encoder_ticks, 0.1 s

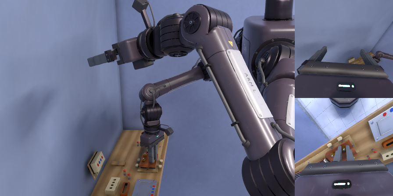R joints 41 49 -61 85 -75 -29 140, 450 -279 899, 0 0 -100, 44 90 0, 13. L joints 24 67 21 139 -67 -4 -69, 473 194 1428, 80 -53 -29, -54 -84 5, 110. Torso joints 898. Base. Camera 260 1003 1592, 15 -94 -31, -99 -15 -3
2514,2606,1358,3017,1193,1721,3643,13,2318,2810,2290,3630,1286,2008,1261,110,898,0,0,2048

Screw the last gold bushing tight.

2512,2604,1359,3015,1192,1719,3660,25,2319,2811,2289,3630,1287,2008,1262,110,898,0,0,2048
